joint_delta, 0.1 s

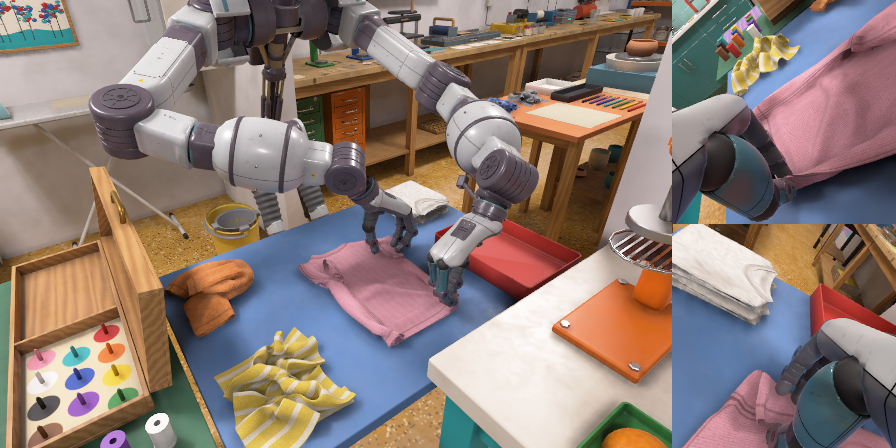R joints 90 45 -89 99 89 -47 -29, 666 -85 25, -2 -4 -100, 23 97 -5, 34, tips 21 31 153, 30 85 155, 6 85 154. L joints 89 7 -70 44 93 -62 -65, 880 -96 29, 6 0 -100, -3 100 0, 0, tips 22 -53 151, 25 -72 155, 6 -65 153. Torso joints 484. Base. Camera 1302 -621 585, -73 46 -51, 55 83 -5

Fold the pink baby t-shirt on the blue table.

R500499500499499500501497t500503500i500498500m500500500 L500500500499500500500500t503471486i504525490m501507497
